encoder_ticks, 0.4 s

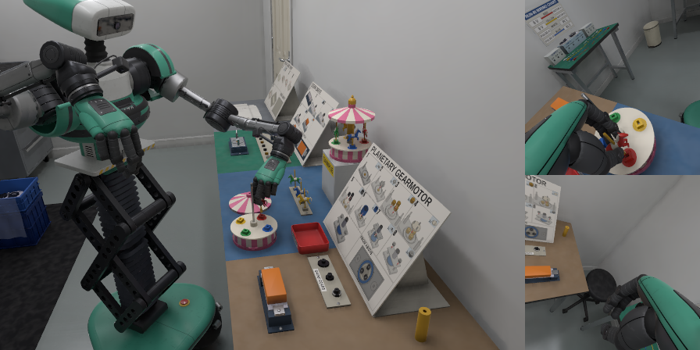R joints 128 77 -103 101 -99 79 -147, 502 -400 1211, -1 -1 -100, 99 -17 -1, 13, tips 15 33 124, 24 61 126, 6 61 125, -10 40 66, -21 39 60. L joints 56 15 -40 56 80 -88 -65, 529 63 914, -18 -5 -98, 2 100 -6, 9, tips 15 -34 124, 23 -59 126, 6 -58 125, -10 -42 56, -22 -42 51. Torso joints 323. Base. Camera 1063 -892 1512, -43 79 -43, 89 46 -4
3506,2922,871,3193,925,2942,378,13,15,33,124,24,61,126,6,61,125,-10,40,66,-21,39,60,2683,2222,1592,2681,2963,1041,1309,9,15,-34,124,23,-59,126,6,-58,125,-10,-42,56,-22,-42,51,323,0,0,2048

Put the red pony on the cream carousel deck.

3506,2922,871,3193,925,2942,377,13,15,33,125,24,61,125,6,61,125,-10,41,66,-21,39,59,2697,2206,1591,2632,2970,1030,1288,0,17,-48,120,22,-51,123,6,-52,122,-11,-41,57,-21,-42,51,323,0,0,2048
